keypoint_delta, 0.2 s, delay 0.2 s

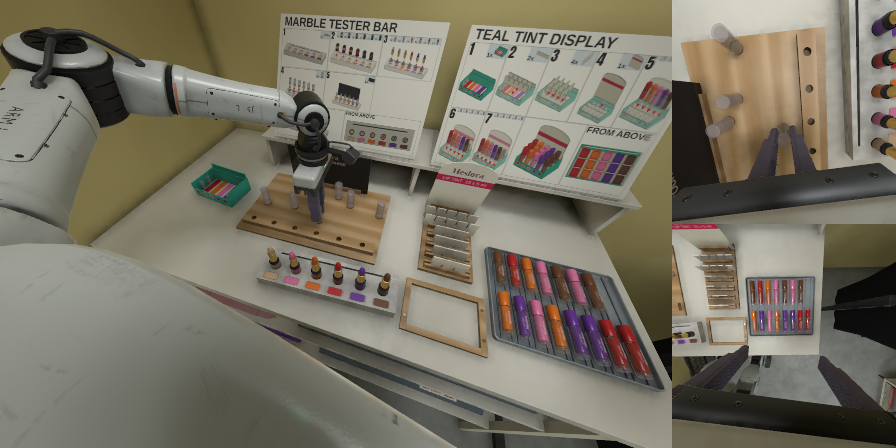R 438 203 86, 0 100 0, 88 0 -47, 128. L -48 445 419, 0 100 0, -26 0 -97, 21. Base. Head 28 49. Camera 1335, 0 76 65, 100 0 0

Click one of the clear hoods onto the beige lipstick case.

R500500500 L498482496503500510497500490 B500500500
